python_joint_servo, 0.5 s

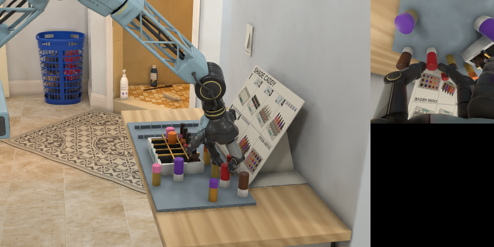R joints 57 49 37 96 -19 32 -128, 749 -323 84, 30 16 -94, -34 94 5, 26, tips 0 -26 176, 30 125 157, 0 23 178, -30 122 159. Torso joints 547. Camera 105 -1649 738, 34 88 -34, 94 -35 4
arm.servo_j([0.993, 0.860, 0.649, 1.675, -0.325, 0.560, -2.229])
arm.gripper.move(0.026)
arm.move_thumb(0.000, -0.026, 0.176)
arm.move_index(0.030, 0.125, 0.157)
arm.move_middle(0.000, 0.023, 0.178)
arm.move_ring(-0.030, 0.122, 0.159)
torso.move(0.547)

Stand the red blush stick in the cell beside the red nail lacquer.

arm.servo_j([1.018, 0.786, 0.696, 1.704, -0.299, 0.606, -2.226])
arm.gripper.move(0.009)
arm.move_thumb(0.000, -0.015, 0.172)
arm.move_index(0.030, 0.113, 0.167)
arm.move_middle(0.000, 0.006, 0.172)
arm.move_ring(-0.030, 0.110, 0.168)
